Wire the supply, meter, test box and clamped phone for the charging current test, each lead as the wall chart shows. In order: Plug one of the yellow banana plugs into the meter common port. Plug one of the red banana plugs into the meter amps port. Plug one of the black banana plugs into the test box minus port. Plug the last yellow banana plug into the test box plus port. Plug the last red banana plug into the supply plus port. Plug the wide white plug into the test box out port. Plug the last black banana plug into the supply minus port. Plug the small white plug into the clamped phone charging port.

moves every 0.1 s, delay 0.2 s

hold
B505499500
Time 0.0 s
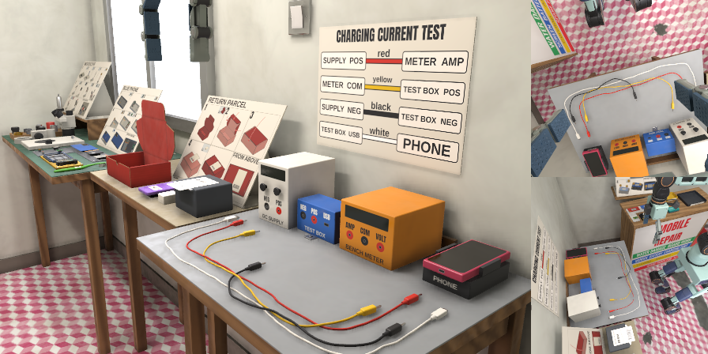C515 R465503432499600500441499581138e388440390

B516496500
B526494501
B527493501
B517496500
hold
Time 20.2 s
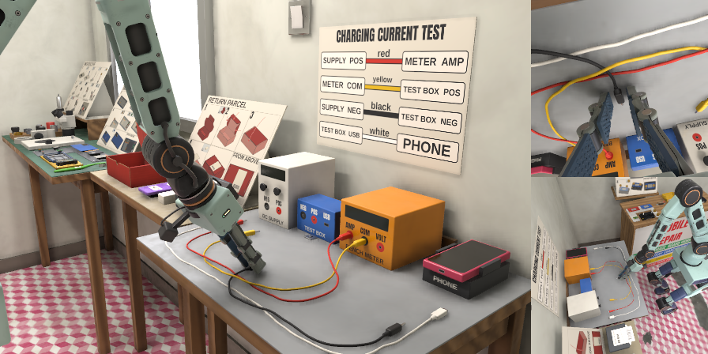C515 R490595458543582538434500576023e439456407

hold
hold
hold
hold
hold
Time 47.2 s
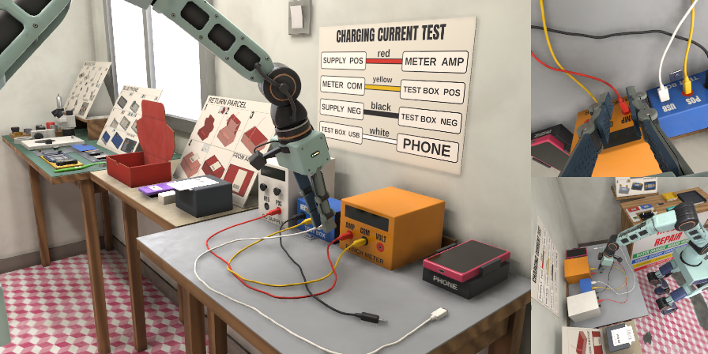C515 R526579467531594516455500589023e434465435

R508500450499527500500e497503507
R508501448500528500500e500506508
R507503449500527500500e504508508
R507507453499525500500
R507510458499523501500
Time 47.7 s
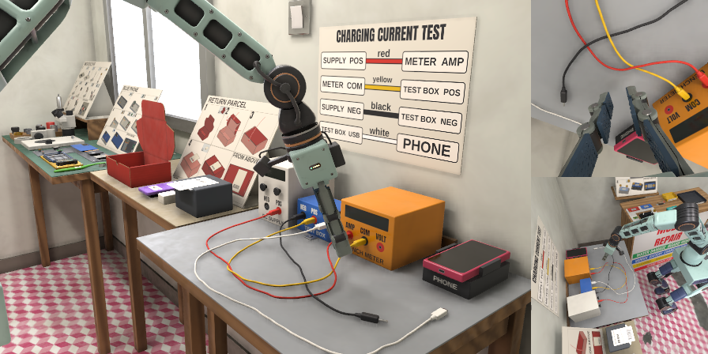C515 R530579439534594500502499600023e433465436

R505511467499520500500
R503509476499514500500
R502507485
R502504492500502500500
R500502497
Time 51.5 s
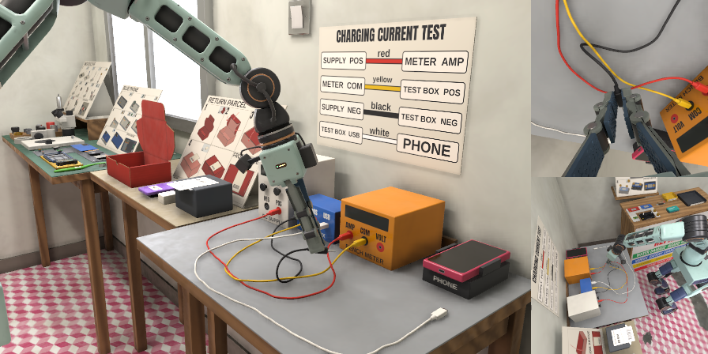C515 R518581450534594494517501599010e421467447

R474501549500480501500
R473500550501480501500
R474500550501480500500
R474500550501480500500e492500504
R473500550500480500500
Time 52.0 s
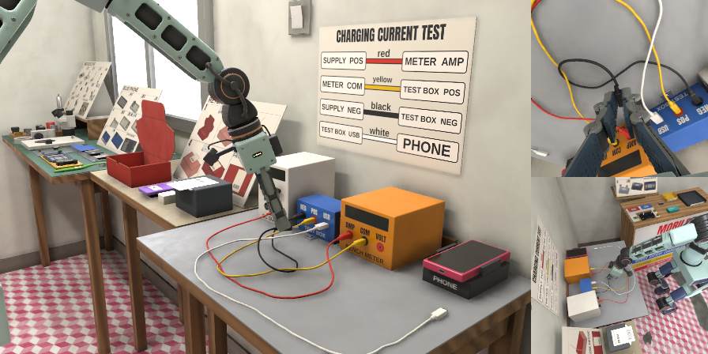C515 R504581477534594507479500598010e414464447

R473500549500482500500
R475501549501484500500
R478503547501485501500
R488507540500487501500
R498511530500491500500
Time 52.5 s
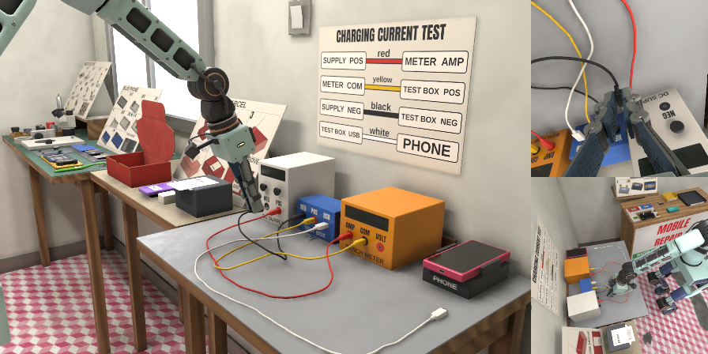C515 R490581504530594518447500585010e410465450

R505512519501495500500
R507509509
R505505504
hold
hold
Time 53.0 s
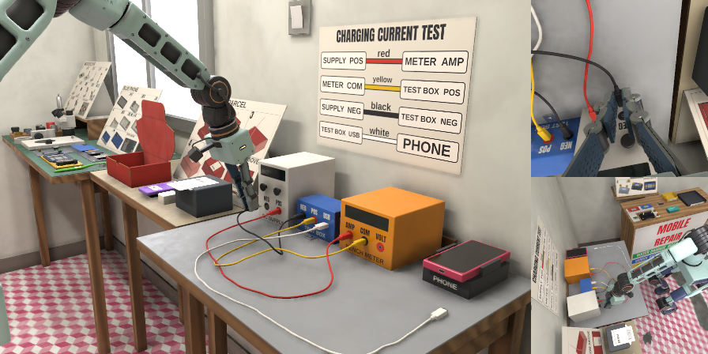C515 R489586518526594522435500576010e414472456

hold
R503500499
R505500499
R506501501
R504501503
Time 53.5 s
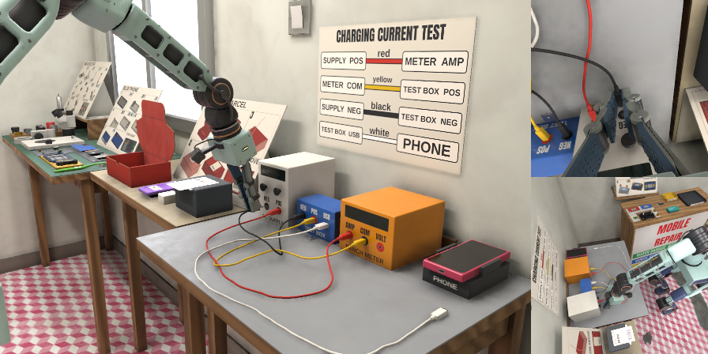C515 R490586519526594522436500577010e415472456

R503500503
R504499503
R506500504
R508500506501500499500
R510501507
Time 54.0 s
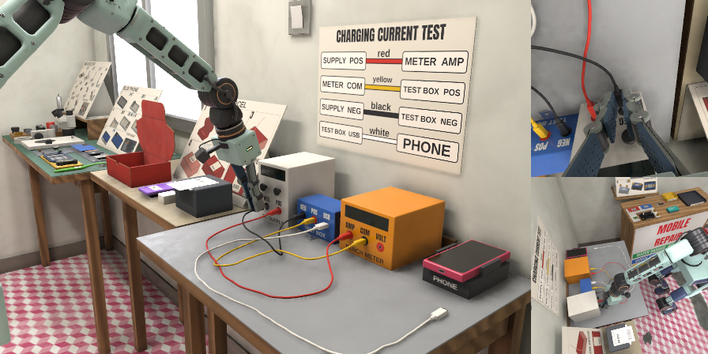C515 R492586520526594522436500576010e416474457

R510501508501500498500
R509501507
R507501505502501498500
R502500501501501499500
R499500498500500500500
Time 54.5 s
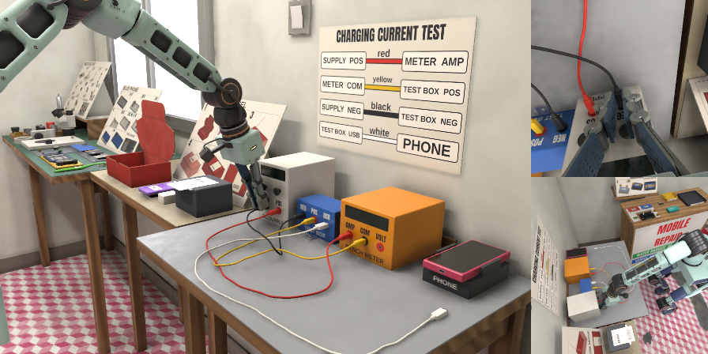C515 R494586522527594522435500576010e418476458

hold
R499500498
hold
hold
R499500498499500500513
hold
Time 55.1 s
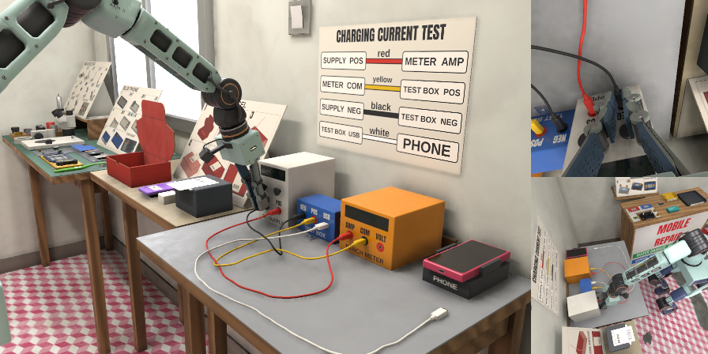C515 R494586522527594523436500576010e418475457

hold
hold
R498496498
R496488495
R501483485
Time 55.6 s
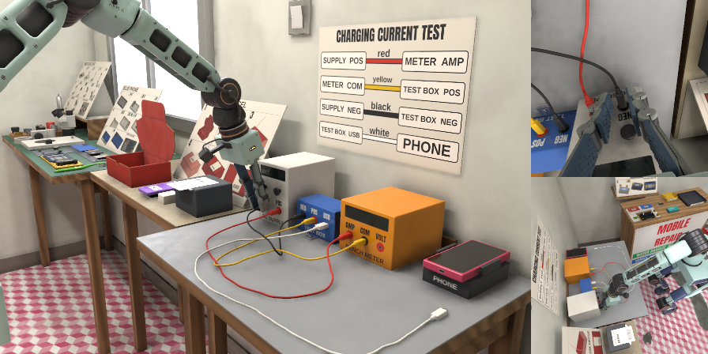C515 R494586521527594522435500576023e417475457

R511484470
R522490459500501501503
R528495456500500501503e517489479
R530499455
R531500455
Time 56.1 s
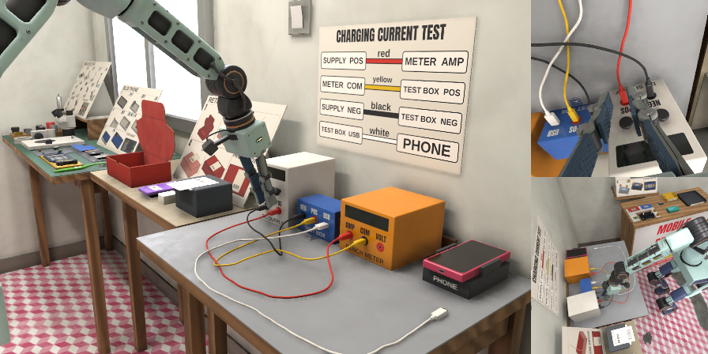C515 R499579507527594522436500577026e419468450

R531500455500501500500
R531501454
R532501454
R532500455
R531499455499501500500
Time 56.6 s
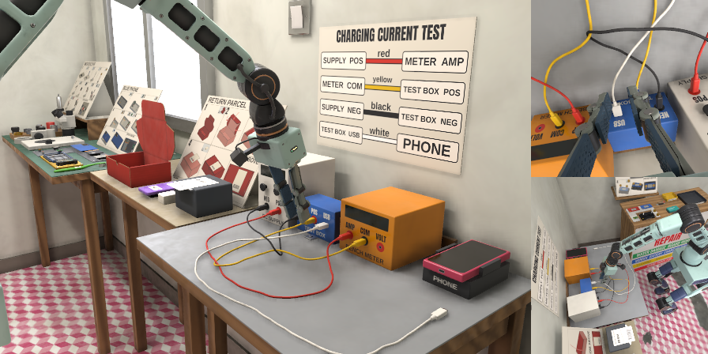C515 R516580482527594522436500577026e430464438

R531499455e519503484
R532500454e520505483
R531501454e521505481
R531501454
R531500454499501500500
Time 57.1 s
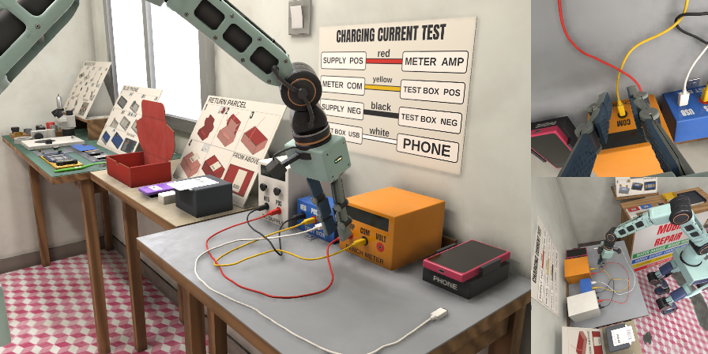C515 R533579458527594522437500577026e441465427

R530500456
R531500454
R531502455500501500500
R530506457
R526509463
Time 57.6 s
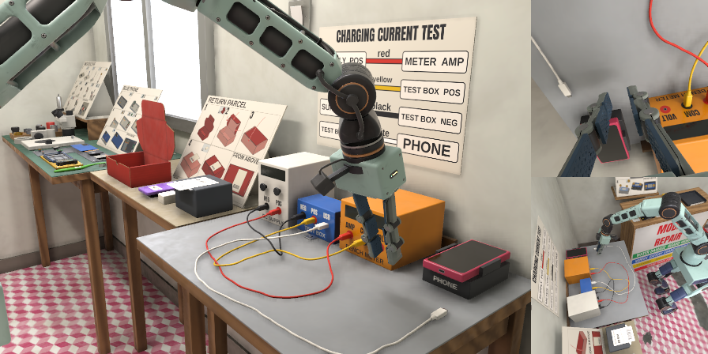C515 R549580433526594521437500578026e453470416

R521511470
R516510477
R510507486
R505504492
R502502497
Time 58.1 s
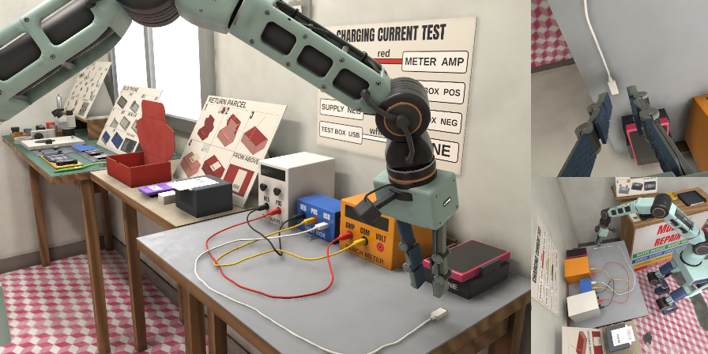C515 R561584416526594521438500578026e463479406

R501501499
hold
hold
hold
R502506503
R505512505
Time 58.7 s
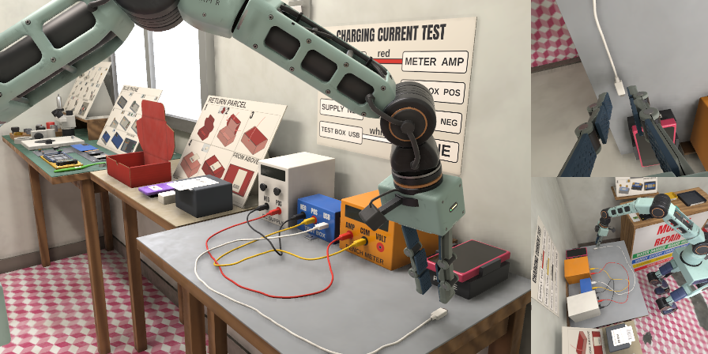C515 R562585414527594521438500578026e464480405

R506517505
R505518504
R503516502e506511504
R502511501
R500505501
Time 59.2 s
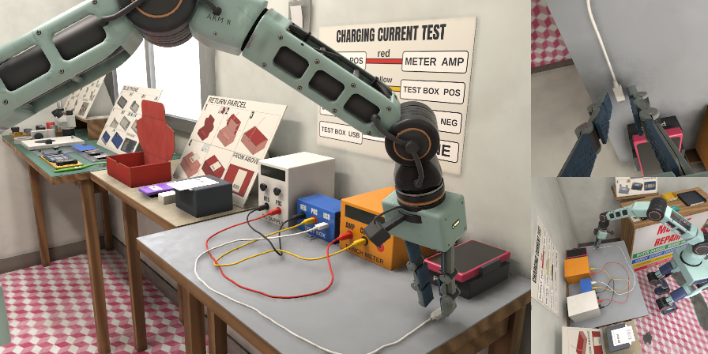C515 R564593416526594521438500578026e467485405

hold
hold
R500500500500500500481
hold
hold
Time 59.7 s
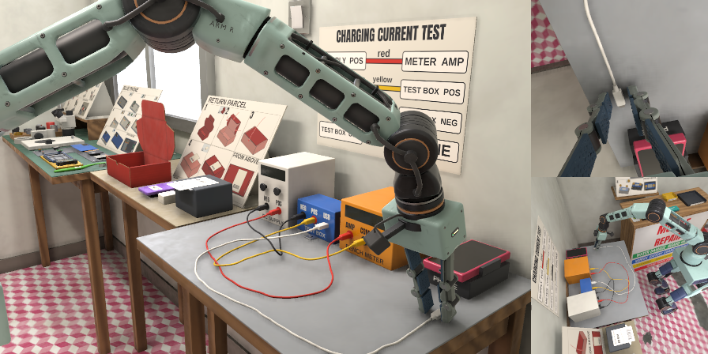C515 R564595417527594521438500578026e468487406

hold
hold
hold
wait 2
R503493503
R505486508
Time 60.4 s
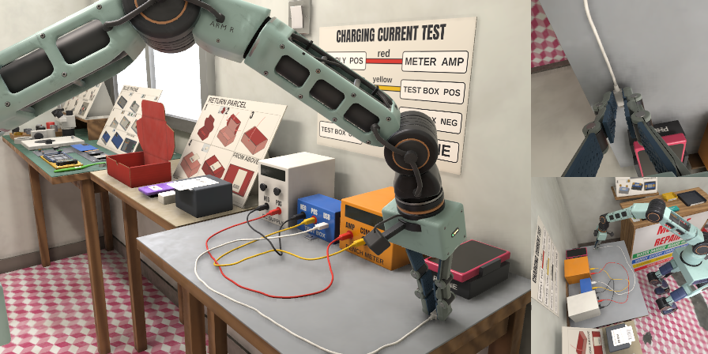C515 R564595417527594521438500578012e468487406

R503480517500501500500
R501480525500502500500
R498485528500503500500
R496493525500503500500
R497498518
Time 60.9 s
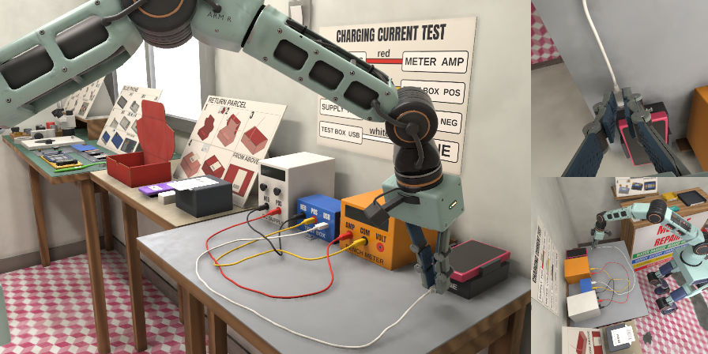C515 R565586425527594520439500580012e466485410

R500500511500501500500
R502501505
hold
hold
hold
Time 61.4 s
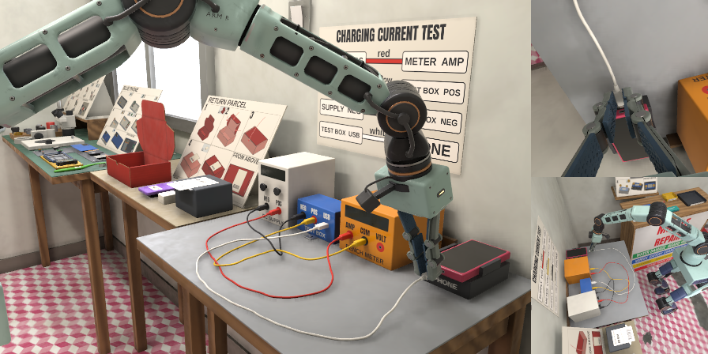C515 R565586432528594519442500581012e465485415

R502500500
R505501501
R506501501
R504500502
R504499503
R504500503
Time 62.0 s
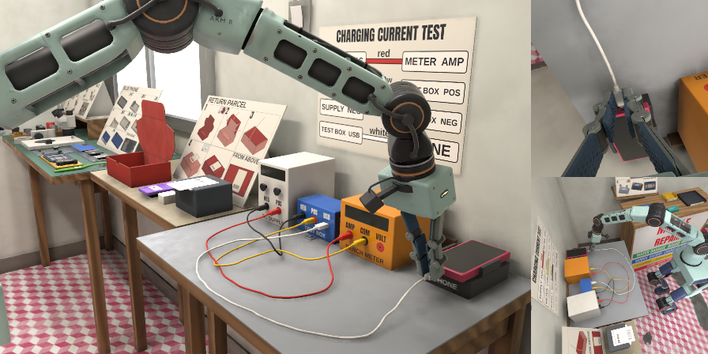C515 R566586432527594520441500581012e466487415

R505501504
R506501505501500499500
R507501506
R508501507502500498500
R508501507502500497500
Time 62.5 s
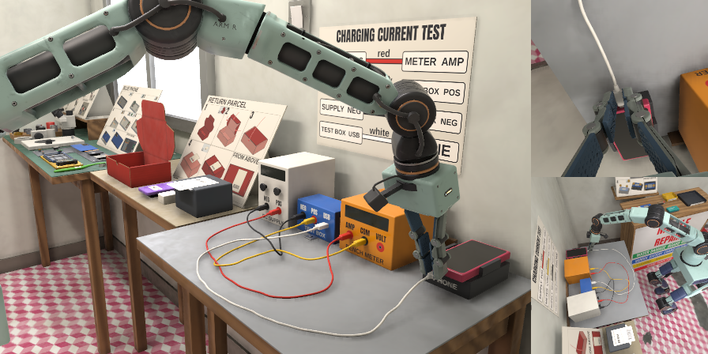C515 R568586433527594519441500581012e467489415

hold
R502500502501500499500
R498499500500500500500
R498499499
hold
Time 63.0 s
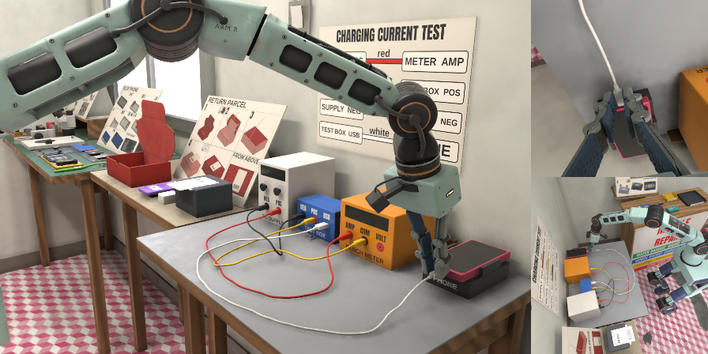C515 R569586433527594520442500581012e467490415

hold
R498499499500500501513
hold
hold
hold
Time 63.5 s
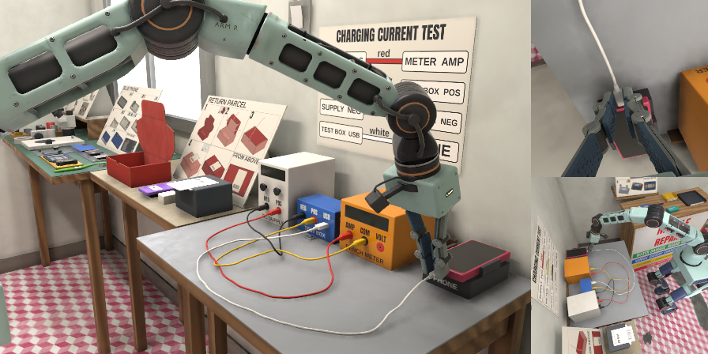C515 R568586433527594520442500581014e467489415

R499496500
R497488498
R492477494
R486468490
R482462487500500500540
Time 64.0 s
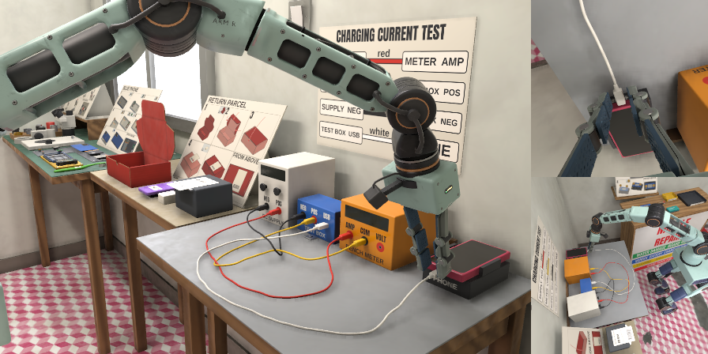C515 R568583433527594520442500581025e466487415

R479462484500500500540
R480467484500500500540
R483473487499500501540e482480498
R487480491499500501540
R491486495500500501531
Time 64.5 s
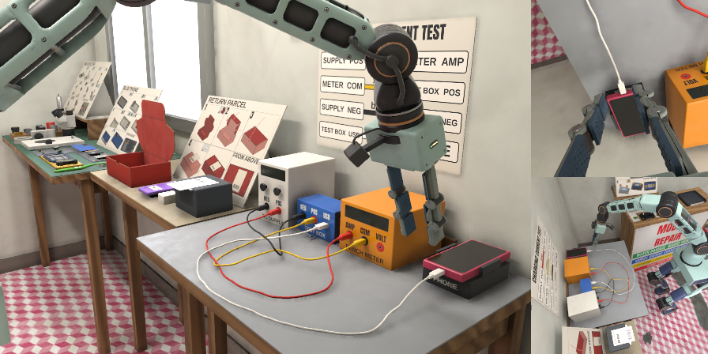C515 R558565426529594520442500581045e455471411

R495492495
hold
R500500500
hold
hold
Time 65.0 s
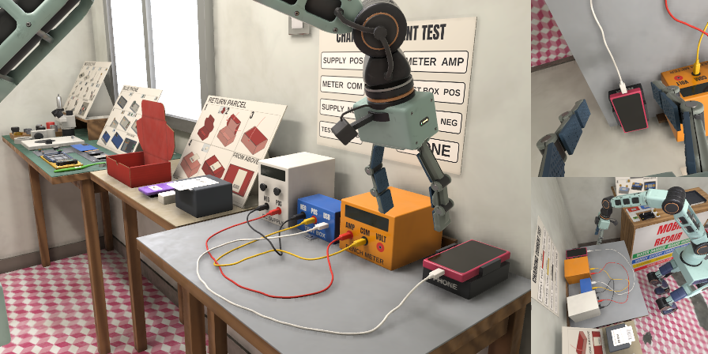C515 R554558423528594520442500581090e451466410

hold
hold
hold
hold
hold
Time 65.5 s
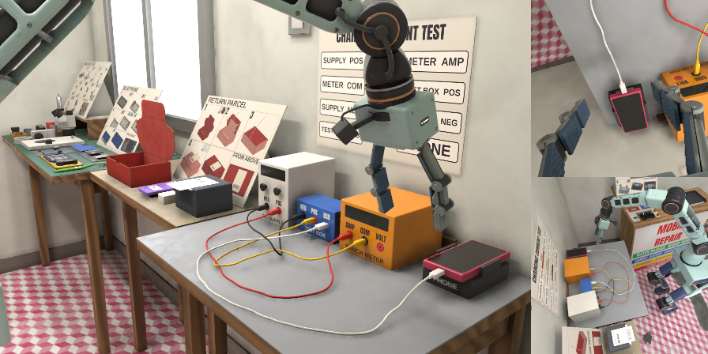C515 R554558423527594520442500581090e451466410

hold
hold
hold
hold
hold
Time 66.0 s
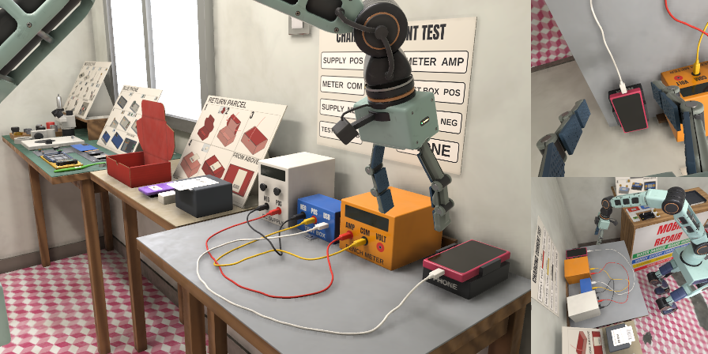C515 R554558423527594520442500581090e451466410

done
